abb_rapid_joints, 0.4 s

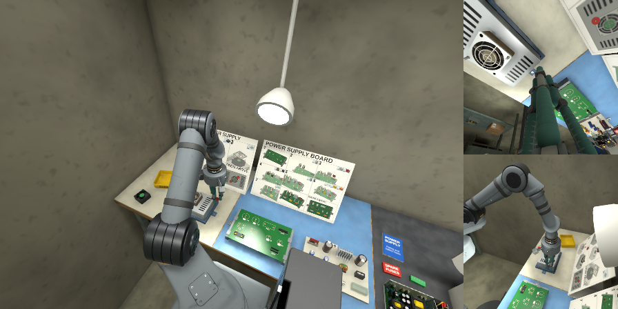R joints 26 50 51 102 -7 31 -82, 295 -435 85, 0 1 -100, -4 -100 -1, 20. Torso joints 863. Base. Camera -25 91 886, 32 -69 -65, -91 -42 0
MoveAbsJ [25.6,50.3,51.2,102.4,-7.1,31.0,-82.3], vmax, fine, tool0;
g_MoveTo 19.9;
Set_torso [863.4];
Set_base [0.0,0.0,0.0];

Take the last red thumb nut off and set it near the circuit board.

MoveAbsJ [21.9,60.1,59.7,98.5,-5.3,25.5,-47.7], vmax, fine, tool0;
g_MoveTo 10.3;
